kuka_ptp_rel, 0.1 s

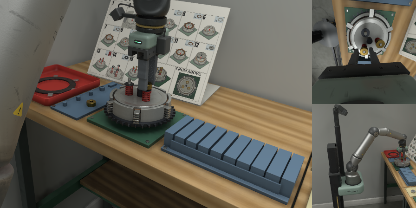R joints -4 30 16 86 -9 66 -77, 580 152 109, 0 0 -100, 99 16 0, 32. Torso joints 441. Camera 23 -224 372, 77 48 -43, 55 -83 7

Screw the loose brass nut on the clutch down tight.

PTP_REL {A1 1.89, A2 0.27, A3 2.61, A4 0.10, A5 -1.42, A6 0.17, A7 -11.20}
